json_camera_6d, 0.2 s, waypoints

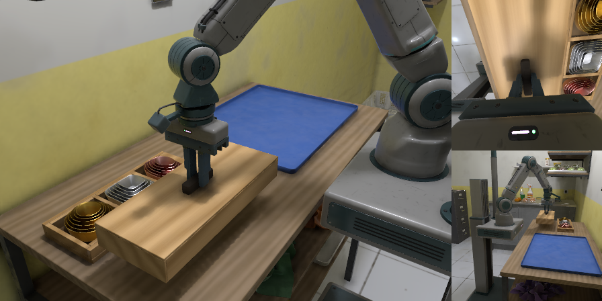R -53 51 755, 0 88 47, -83 -26 48, 18. Base. Camera 540, 0 -88 -48
{"arm": {"position": [-0.053, 0.051, 0.755], "rotation": [-0.551, 0.393, -0.736, -0.835, -0.265, 0.483], "gripper": 0.018}, "base": [0.000, 0.000, 0.000]}

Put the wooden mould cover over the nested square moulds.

{"arm": {"position": [-0.064, 0.042, 0.757], "rotation": [-0.551, 0.393, -0.736, -0.835, -0.265, 0.483], "gripper": 0.000}, "base": [0.000, 0.000, 0.000]}
